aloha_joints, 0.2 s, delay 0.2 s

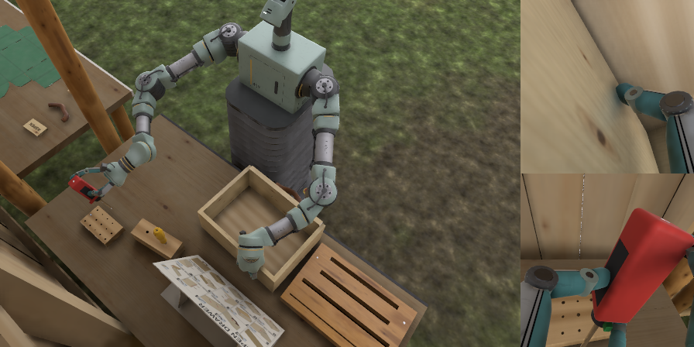R joints 73 28 -86 73 18 -69 -141, 798 -240 968, 94 -23 -26, -31 -90 -31, 79, tips 0 -4 136, 60 43 148, -46 45 150. L joints 71 38 -76 60 107 -101 50, 602 344 809, 0 0 -100, -100 4 0, 7, tips 0 17 146, 5 -7 142, -4 -7 142. Torso joints 352. Base. Camera 911 605 2141, -41 -31 -86, -63 78 2
[1.234, 0.658, -1.324, 1.047, 1.871, -1.764, 0.874, 0.05, 0.000, 0.017, 0.146, 0.005, -0.007, 0.142, -0.004, -0.007, 0.142, 1.274, 0.486, -1.508, 1.276, 0.316, -1.202, -2.463, 0.56, 0.000, -0.004, 0.136, 0.060, 0.043, 0.148, -0.046, 0.045, 0.150, 0.352, 0.000, 0.000, 0.000]

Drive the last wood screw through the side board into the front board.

[1.212, 0.644, -1.329, 1.038, 1.847, -1.733, 0.871, 0.35, 0.000, -0.028, 0.108, -0.030, 0.018, 0.094, 0.032, 0.018, 0.093, 1.256, 0.477, -1.621, 1.031, -0.241, -0.822, -2.357, 0.45, 0.000, 0.023, 0.109, 0.039, 0.016, 0.152, -0.026, 0.010, 0.150, 0.351, 0.000, 0.000, 0.000]
